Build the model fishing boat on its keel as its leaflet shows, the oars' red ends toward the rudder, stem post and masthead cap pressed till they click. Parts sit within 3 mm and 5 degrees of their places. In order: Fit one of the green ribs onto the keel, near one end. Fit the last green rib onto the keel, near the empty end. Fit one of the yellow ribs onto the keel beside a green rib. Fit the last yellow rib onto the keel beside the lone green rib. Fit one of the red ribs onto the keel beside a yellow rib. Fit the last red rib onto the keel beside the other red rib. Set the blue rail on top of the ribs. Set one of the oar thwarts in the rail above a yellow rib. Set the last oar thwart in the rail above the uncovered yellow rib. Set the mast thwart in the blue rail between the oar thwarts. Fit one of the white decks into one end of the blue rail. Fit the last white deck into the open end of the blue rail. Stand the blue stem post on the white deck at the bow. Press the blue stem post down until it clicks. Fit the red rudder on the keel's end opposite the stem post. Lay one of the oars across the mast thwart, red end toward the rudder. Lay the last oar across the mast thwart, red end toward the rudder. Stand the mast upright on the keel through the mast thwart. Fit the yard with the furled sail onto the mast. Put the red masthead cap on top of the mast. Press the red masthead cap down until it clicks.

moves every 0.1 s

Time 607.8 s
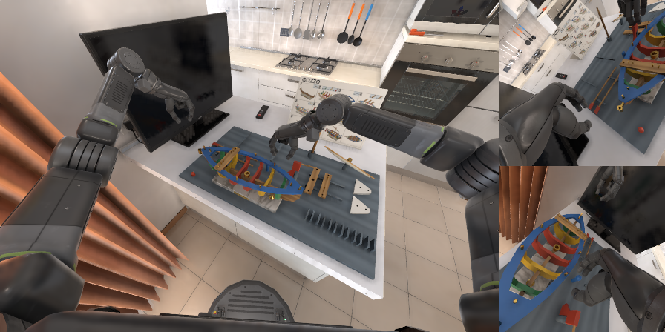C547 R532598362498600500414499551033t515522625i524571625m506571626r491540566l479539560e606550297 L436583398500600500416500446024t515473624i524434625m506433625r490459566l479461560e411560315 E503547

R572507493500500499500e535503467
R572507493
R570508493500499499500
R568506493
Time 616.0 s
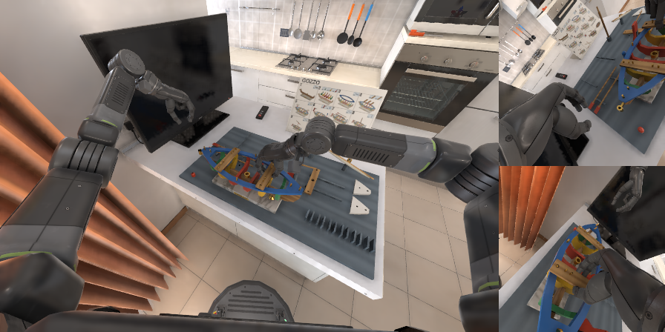C547 R516605346499600504413497550025t515527625i524567625m507566625r490542559l478541553e607552297 L436584398500600500416500446024t515473624i524434625m506433625r490459566l479461560e411561315 E503547

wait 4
R501499498
hold
hold
R501499499
hold
hold
R501501499499500500500
R500503499498500499500
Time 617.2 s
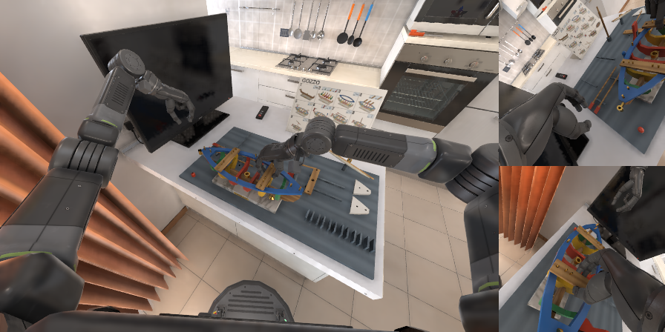C547 R516605346499600504413497550025t515527625i524567625m507566625r490542559l478541553e607552297 L436584398500600500416500446024t515473624i524434625m506433625r490459566l479461560e411561315 E503547

R500504499498500499500
R500504500498500499500t500505499i500498500m499497499
Rt500502500i500499500m500499500
Rt500499500i500501500m500501500
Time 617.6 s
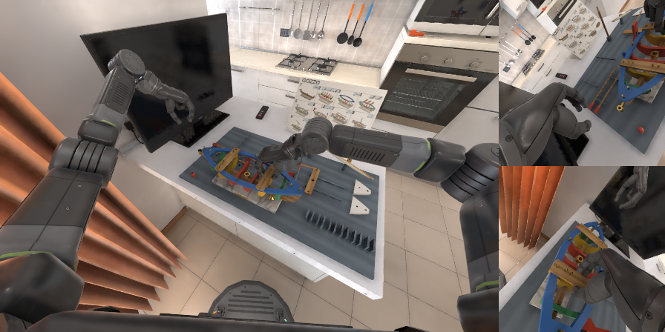C547 R516607346500600501413500550025t515527625i524567625m506567625r490542559l478541553e606553298 L436584398500600500416500446024t515473624i524434625m506433625r490459566l479461560e411561315 E503547

Rt500499500i500502500
Rt500498500i500502500m500502500
Rt500498500i500503500m500503500
Rt500497500m500503500
Ri500501500r500500502l500499502
